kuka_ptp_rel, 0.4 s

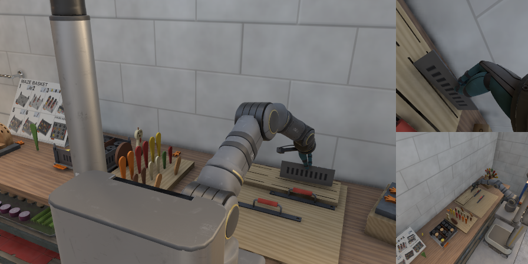R joints 4 58 -12 63 27 16 -36, 704 -123 103, 13 -21 -97, 99 5 13, 0, tips 12 33 104, 17 43 105, 3 45 105. Torso joints 582. Base. Camera -412 -196 657, 84 39 -38, 42 -91 1

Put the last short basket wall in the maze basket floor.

PTP_REL {A1 -0.21, A2 -0.78, A3 -0.28, A4 0.39, A5 -0.12, A6 0.43, A7 0.21}
